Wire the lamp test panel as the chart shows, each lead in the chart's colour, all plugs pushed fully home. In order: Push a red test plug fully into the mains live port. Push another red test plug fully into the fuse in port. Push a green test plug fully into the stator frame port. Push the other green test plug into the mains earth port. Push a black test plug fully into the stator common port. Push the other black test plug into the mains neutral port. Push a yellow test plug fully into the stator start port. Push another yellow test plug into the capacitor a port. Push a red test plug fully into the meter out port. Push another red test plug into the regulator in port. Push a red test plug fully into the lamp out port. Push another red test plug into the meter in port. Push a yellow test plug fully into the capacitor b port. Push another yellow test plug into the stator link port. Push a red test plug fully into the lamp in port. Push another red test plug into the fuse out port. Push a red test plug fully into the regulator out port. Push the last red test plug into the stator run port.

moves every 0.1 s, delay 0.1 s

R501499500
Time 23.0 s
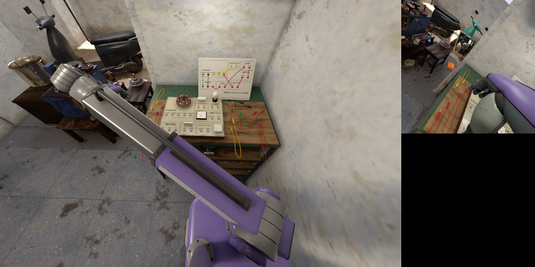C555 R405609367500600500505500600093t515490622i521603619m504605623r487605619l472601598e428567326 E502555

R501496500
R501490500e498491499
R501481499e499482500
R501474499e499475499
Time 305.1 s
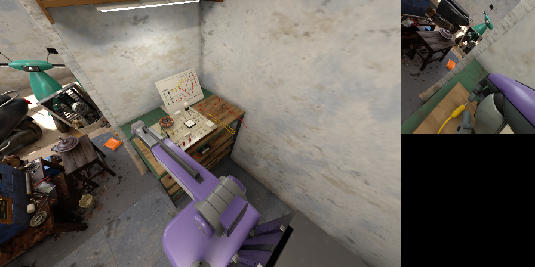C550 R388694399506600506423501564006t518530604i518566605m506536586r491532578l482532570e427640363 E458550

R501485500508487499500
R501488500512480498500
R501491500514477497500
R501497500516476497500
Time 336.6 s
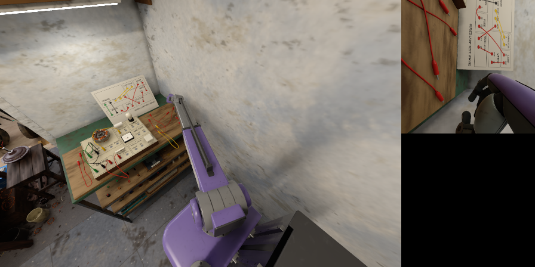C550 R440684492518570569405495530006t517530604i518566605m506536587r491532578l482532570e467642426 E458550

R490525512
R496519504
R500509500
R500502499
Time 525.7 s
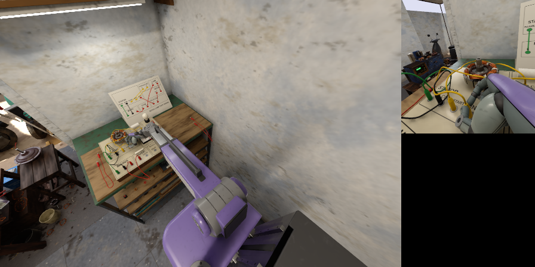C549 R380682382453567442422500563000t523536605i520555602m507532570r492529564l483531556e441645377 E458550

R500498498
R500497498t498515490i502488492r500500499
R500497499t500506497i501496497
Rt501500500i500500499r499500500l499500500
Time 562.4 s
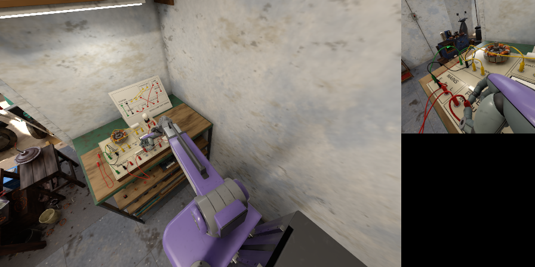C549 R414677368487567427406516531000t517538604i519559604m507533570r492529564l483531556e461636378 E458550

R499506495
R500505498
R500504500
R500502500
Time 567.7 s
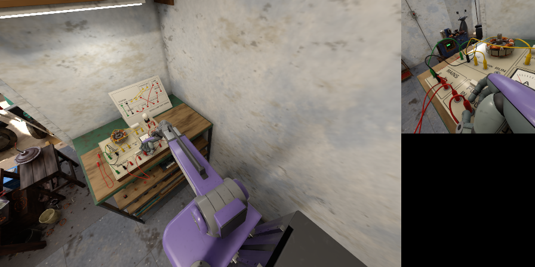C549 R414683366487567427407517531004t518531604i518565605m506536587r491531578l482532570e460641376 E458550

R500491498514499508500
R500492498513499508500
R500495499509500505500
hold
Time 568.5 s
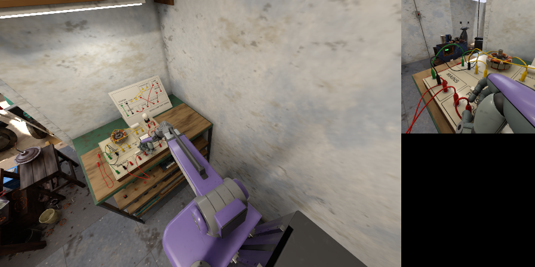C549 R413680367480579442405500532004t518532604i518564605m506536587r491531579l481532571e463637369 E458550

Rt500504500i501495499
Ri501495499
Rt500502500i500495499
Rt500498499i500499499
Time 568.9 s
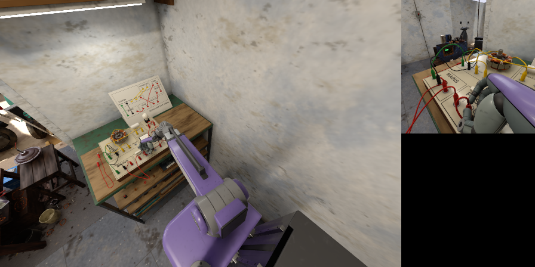C549 R413680367480579442405500532000t518535604i519558604m506536587r491531579l481532571e463637369 E458550

Rt501505496i501494496m500499498r500499497l501500498
Rt501513492i502489492m500498496r500499496l502499496
Rt502517490i503485489m500498496r500499496
Ri502486490m500498496r500499496l502499496
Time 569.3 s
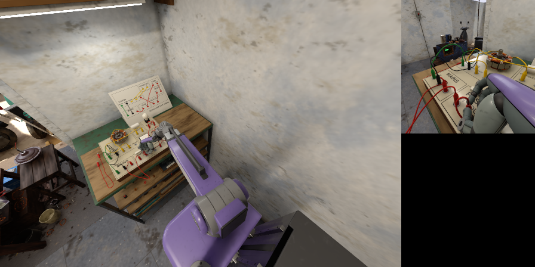C549 R413680366480579442405500532000t518536604i521556603m506535584r492531576l482532568e463637369 E458550

Rt502518489i502484488m501498496r500499496l501499496
Rm501499496r500499496l501499496
R500500500t501519487m500499496r500499496l501499496
Rm500499496r500499496l501500496
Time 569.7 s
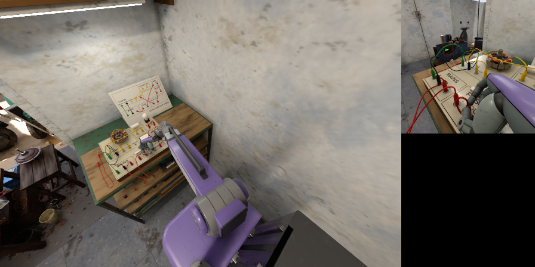C549 R413680367480579442405500532000t520536605i519555602m507533579r492530572l483530563e463637369 E458550

Rm500499496r500499496
Rm500499496r500499496l500500498
R500502500m500499496r500500496l500500498
R500503500
Rt500520485i504484488m500500497r500500497l500501499
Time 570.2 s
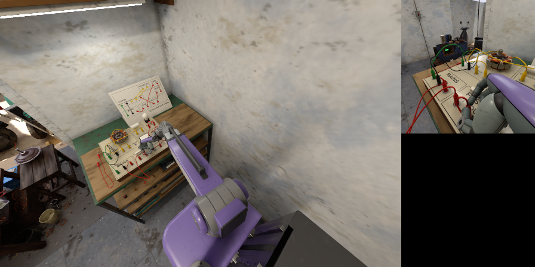C549 R413680367480579442405500532000t520536605i519555602m507532574r492528568l483530559e463637369 E458550

R501504500
R501505500m500501498r500500497
R501505500
R500505500
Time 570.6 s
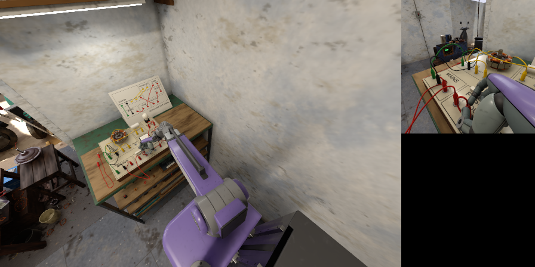C549 R413681367480579442405500532000t521536605i520555602m507532571r492528565l483531557e463638369 E458550

R500505500
R501506500
R501506500
R501507500
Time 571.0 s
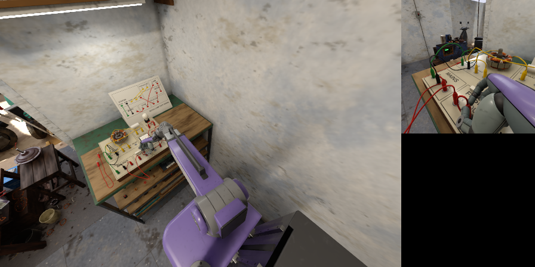C549 R413681367480579442405500532000t522536605i520555602m507532570r492528564l483531556e463638369 E458550

R500506500
R501505500
R501506500
hold
hold
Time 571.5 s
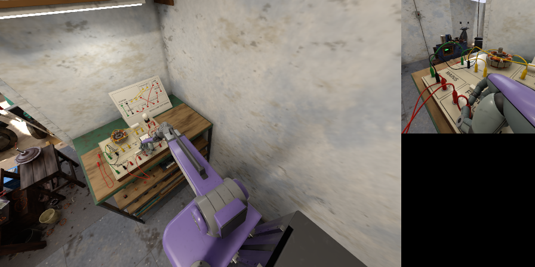C549 R413682367480579442405500532000t522537605i520555601m507532570r492528564l483531556e463639370 E458550

R501502500
R501499500
R501497500
R501496500t499519487i503485489
Rt498514490i502490493m500500503r500501502l501500503
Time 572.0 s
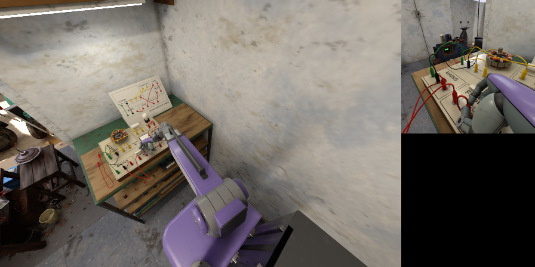C549 R413682367480579442405500532000t522537605i520555602m507532570r492528564l483531556e463639369 E458550

R501497500t498504496i500500499m500502507r499502506l501499507
Rt497495498i499508502m499504512r499501507l499501509
Rt496494499i498510502m499504510r499500507l499502511
Rt497493500i498509502r500500506l499502508
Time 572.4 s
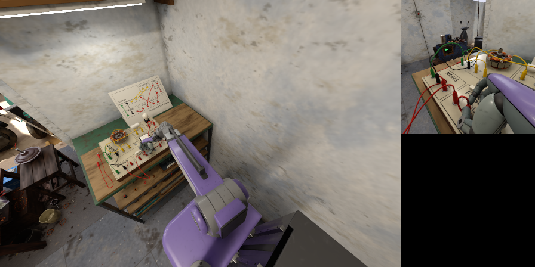C549 R413681367480579442405500532000t520536604i519558603m507534577r492530570l483531562e463638369 E458550

Rt499497501i499504501m500501503r500501504l500500504
Ri499500500r500501502l500500503
Ri500501500m500500502r500501501
R501498501t500499499i500501500r500501501
R502496504
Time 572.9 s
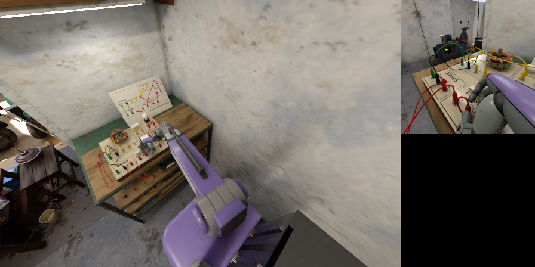C549 R413681367480579442405500532006t518530605i518565605m506537584r492531577l481532570e463638369 E458550

R504491510m500500501
R507487516m500500501
R511485523m500500501
R514487526m500500501
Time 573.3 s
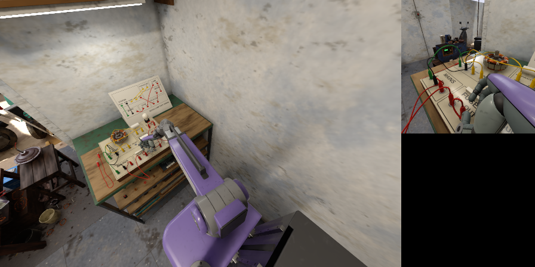C549 R414678371480579442405500532007t518529604i518566605m506537586r492531578l481532571e464636372 E458550

R511492519
R505496508
hold
hold
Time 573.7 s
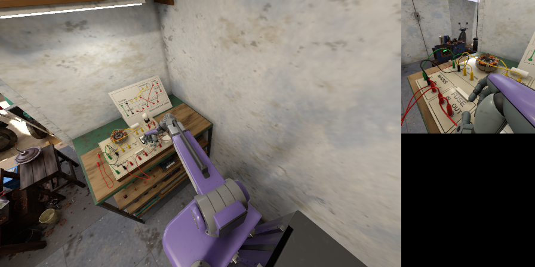C549 R418675378480579442405500532007t518529604i518566605m506537587r492531578l481532571e467633379 E458550

hold
R500492500
R497484501501499501500
R484477504507498503500
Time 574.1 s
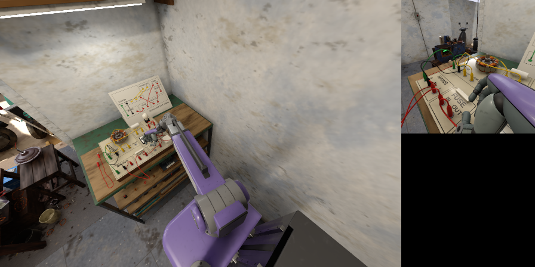C549 R418673378480579442405500532007t518529604i518566605m506537587r492531578l481532571e467632379 E458550

R471475507514498506500
R461475509521497508500
R458476509526496508500
R457477510529496507500
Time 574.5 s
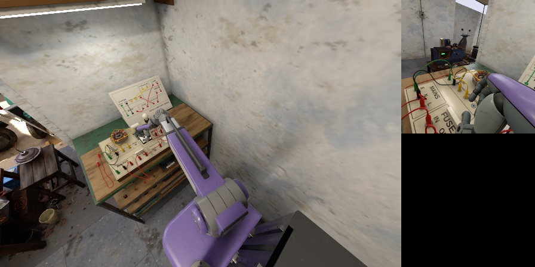C549 R408665381477586455405489528007t518529604i518566605m506537587r492531578l481532571e460624378 E458550

R458478510529496506500
R460480510526497504500
R463481508523497503500
R471484507517498502500
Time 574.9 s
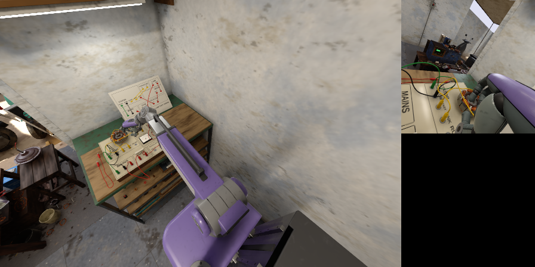C549 R391657386473595488404474515007t518529604i518566605m506537587r492531578l481532571e447616372 E458550

R479488505511499501500
R490494503
hold
R501499500
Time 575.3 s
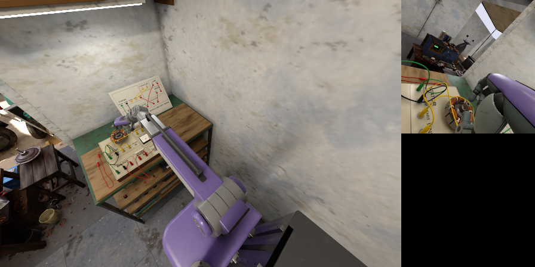C549 R381652389472596504404472508007t518529604i518566605m506537587r492531578l481532571e439612370 E458550

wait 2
B498503500
B493511500
B486522500
B479532500
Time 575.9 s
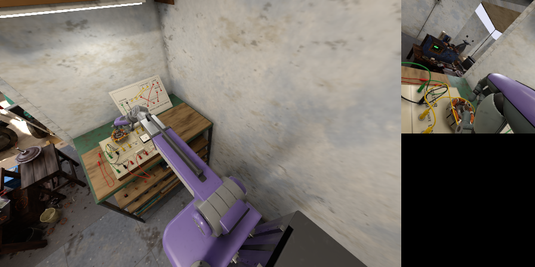C549 R381652388471596504405471508007t518529604i518566605m506537587r492531578l481532571e439612369 E458550

B473540500
B469545500
B468548500
B469547501
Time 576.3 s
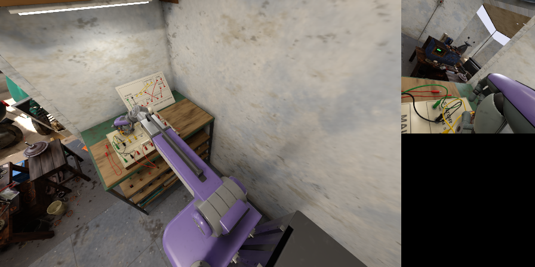C550 R382655384471596504405471508007t518529604i518566605m506537587r492531578l481532571e439616367 E458550

B473542501
B478533500
B485521500
B492510500
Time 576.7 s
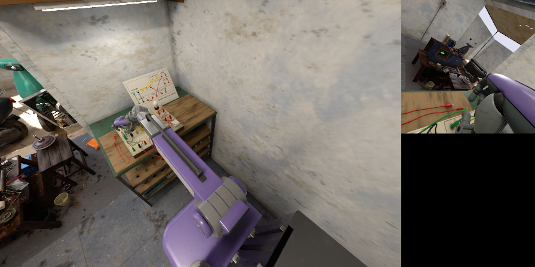C549 R381657393472596504405471509007t518529604i518566605m506537587r492531578l481532571e439617375 E458550

hold
hold
hold
hold
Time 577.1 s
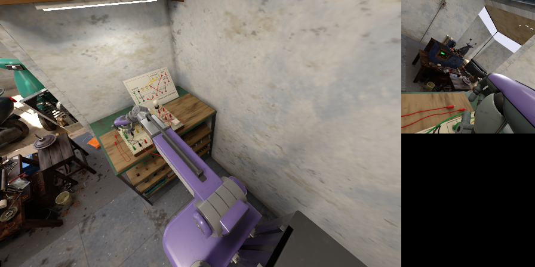C550 R380655385471596504405471508007t518529604i518566605m506537587r492531578l481532571e438615365 E458550

hold
hold
R495504501503501500500
R487511503506502499500
R477520506512503498500
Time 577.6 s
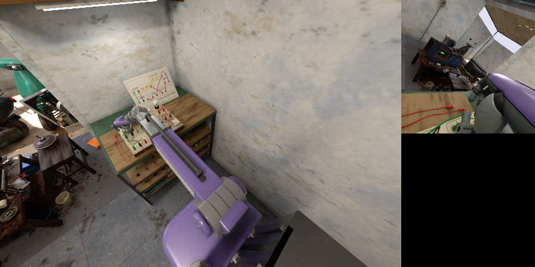C550 R379656385472596506405471508007t518529604i518566605m506537587r492531578l481532571e438616365 E458550

R468526508518504497500
R462531509525502495500
R459534509528500493500
R456536510530497492500
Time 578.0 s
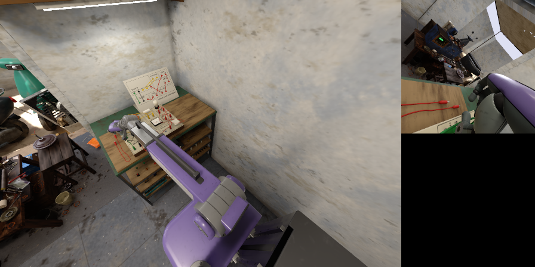C550 R366668389478592532403475504007t518529604i518566605m506537587r492531578l481532571e426624360 E458550

R456537510529494491500
R459536509525493491500
R464535508519494492500t500501500
R477530506512496494500
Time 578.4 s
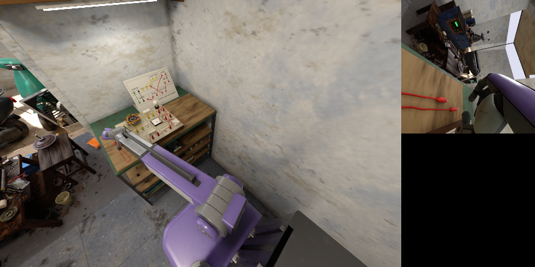C550 R349682395485577562401489490007t518529604i518566605m506537587r492531578l481532571e406638355 E458550

R490523502506497496500
R499512500
hold
R501499500500500500500
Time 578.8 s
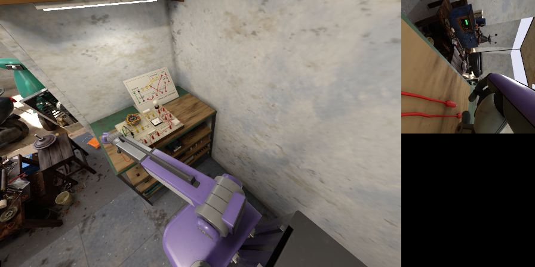C550 R344690396487573567401495486007t518530604i518566605m506537587r492531578l481532571e399647355 E458550

R502498500
hold
hold
hold
R502498500
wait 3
R502505500
R502512500
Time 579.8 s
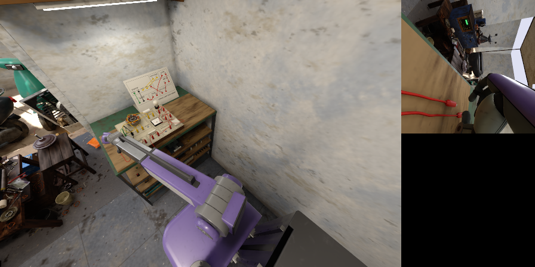C550 R345690396487573567401495486007t518530604i518566605m506537587r492531578l481532571e399647355 E458550

R502516500
R501517500
R501514500
R501510500
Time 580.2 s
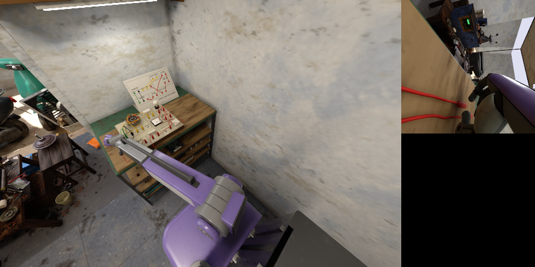C550 R345696396487573567401495486007t518530604i518566605m506537587r492531578l481532571e399652355 E458550

R502507499
R502506499
hold
Rt501499501
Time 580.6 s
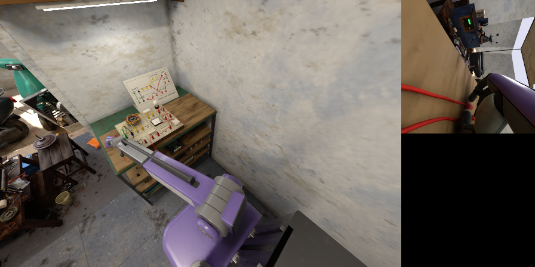C550 R345700396487573567401495486006t517530603i518566605m506537587r492531578l481532571e399656355 E458550

Rt501500501i500498500
Rt501504501i500495499
R501501501i501495499
Ri501495499
Rt502503500i501495499
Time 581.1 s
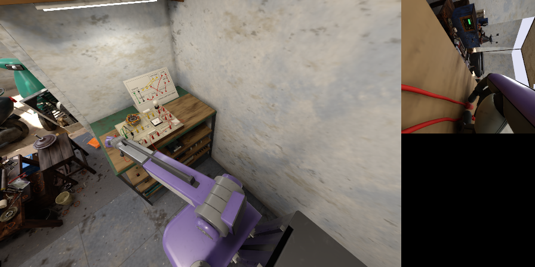C550 R345700396487573567401495486003t516532604i518563605m506537587r492531578l481532571e399656355 E458550

hold
Rt502503500i501495499
Rt501503500
Rt501500500i500499500
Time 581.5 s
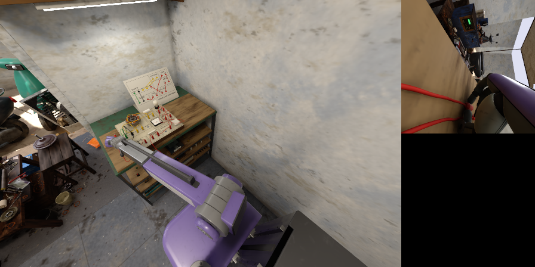C550 R345700396487573567401495486000t516533604i519561604m506537587r492531578l481532571e399656355 E458550

Rt502507497i501493496m500499498r500499498l501500498
Rt503514492i503486491m500498496r500499496l502499496
Rt504518490i504483488m500498496r500499496
R501501500t503517491i504484489m500498496r500499496l502499496
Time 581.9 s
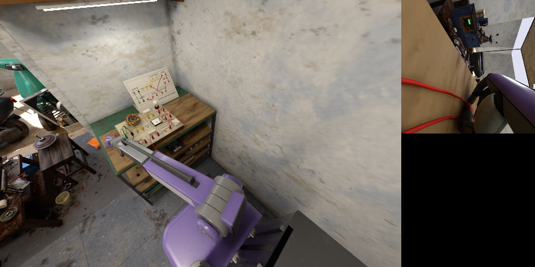C550 R345700396487573567401495486000t517536603i519558603m506536585r492531577l482532569e399656356 E458550

Rm500498496r500499496l502500496
Rt503517490m500499496r500499496l501500496
Ri504483488m500499496r500499496l501499496
Rm500499496r500499496l500499496
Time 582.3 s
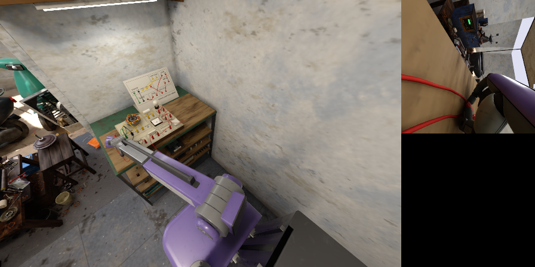C550 R345700396487573567401495486000t517537603i519558603m506533580r492530572l484531563e399656355 E458550

Rm500499496r500499496
R500498500t503515491i504484489m500499496r500499496
R501493500i503485490m500499496r500499496l501501499
R501482501499502501500t502514492m500500496r500500496l501501499
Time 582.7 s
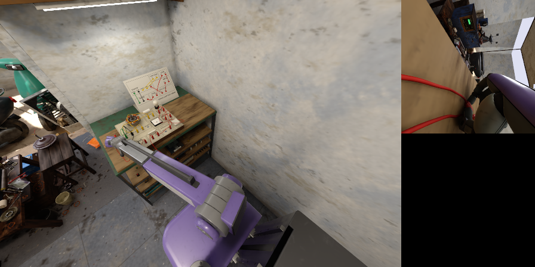C550 R345700396487573567401495486000t517537603i519558603m507532576r492528568l483530559e399655355 E458550

R502469501497506502500t501510494i502489493l500501499
R503458501494512504500t500506497i501493496m500500497r500500497l500501499
R505452501491518506500r500500497
R505451502489523508500t501505497m500500499
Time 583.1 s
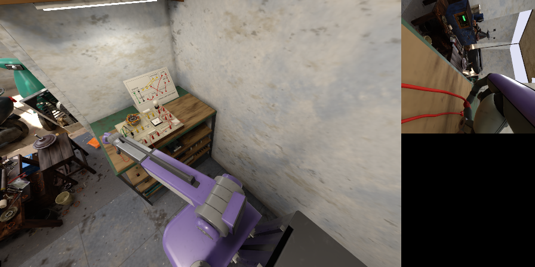C550 R345692396489575565401493492000t518537604i522558604m507532571r492528565l483531557e399646354 E458550

R505454502488525510500t501507496i501492495
R505457502488526511500t501508495i502490494r499501499
R505460502489526511500t501509494i502489493
R506463502490526511500t501511494i501488492
